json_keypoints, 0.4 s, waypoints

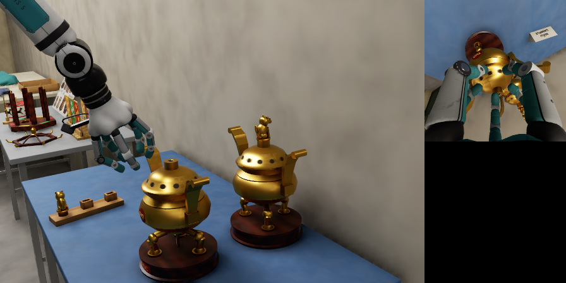R 470 195 274, 35 21 -91, 81 42 40, 53, tips 0 -35 147, 33 -11 147, 21 28 146, -20 28 147, -33 -11 146. Base. Camera 590 -800 587, 6 96 -28, 100 -8 -6
{"arm": {"points": [429.0, 169.6, 384.1, 440.6, 179.5, 259.5, 500.4, 210.0, 289.2], "thumb": [0.0, -34.7, 146.8], "index": [33.2, -10.8, 146.7], "middle": [20.5, 27.6, 146.1], "ring": [-20.5, 28.4, 146.7], "little": [-33.1, -11.0, 146.1]}, "base": [0.0, 0.0, 0.000]}

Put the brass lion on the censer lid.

{"arm": {"points": [346.2, 277.9, 344.7, 349.0, 287.0, 219.5, 405.0, 327.6, 245.5], "index": [33.2, -10.9, 146.6], "middle": [20.5, 27.7, 146.0], "ring": [-20.6, 28.8, 146.5], "little": [-32.5, -10.5, 146.5]}, "base": [-0.1, 0.2, 0.000]}
